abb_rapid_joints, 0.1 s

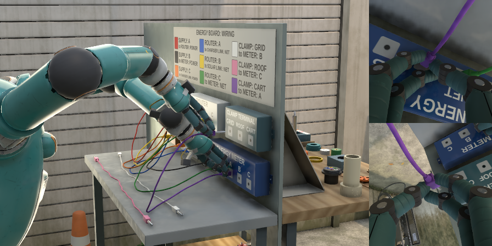R joints 147 97 -108 128 77 -65 -2, 524 -285 245, 68 -1 -74, 30 92 27, 0, tips 0 -9 145, 12 12 147, -12 -2 142. L joints 122 19 -98 72 63 -64 22, 650 -103 77, 68 -2 -74, -26 93 -26, 0, tips 0 7 143, 12 -13 147, -12 6 141. Torso joints 424. Base. Camera 27 -1455 510, 34 92 -19, 94 -35 -1
T_ROB_R: MoveAbsJ [146.7,97.1,-108.1,127.6,77.4,-65.5,-1.7], vmax, fine, tool0;
T_ROB_R: g_MoveTo 0.0;
T_ROB_R: Set_thumb [0.0,-9.3,145.3];
T_ROB_R: Set_index [11.5,12.1,146.6];
T_ROB_R: Set_middle [-11.5,-2.1,142.4];
T_ROB_L: MoveAbsJ [122.2,19.3,-97.6,71.5,62.9,-64.4,22.5], vmax, fine, tool0;
T_ROB_L: g_MoveTo 0.0;
T_ROB_L: Set_thumb [0.0,6.5,143.0];
T_ROB_L: Set_index [11.5,-13.1,146.5];
T_ROB_L: Set_middle [-11.5,5.5,140.7];
Set_torso [424.3];
Set_base [0.0,0.0,0.0];

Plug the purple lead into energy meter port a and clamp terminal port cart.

T_ROB_R: MoveAbsJ [146.5,96.9,-108.2,127.3,77.4,-65.2,-1.8], vmax, fine, tool0;
T_ROB_R: Set_thumb [0.0,2.6,140.3];
T_ROB_R: Set_index [11.5,-8.8,136.4];
T_ROB_R: Set_middle [-11.5,-4.1,140.6];
T_ROB_L: MoveAbsJ [121.7,18.9,-97.7,69.2,62.7,-63.6,21.2], vmax, fine, tool0;
T_ROB_L: Set_thumb [0.0,-23.5,122.0];
T_ROB_L: Set_index [11.5,18.5,129.4];
T_ROB_L: Set_middle [-11.5,19.9,131.0];
Set_base [-0.1,0.0,0.0];
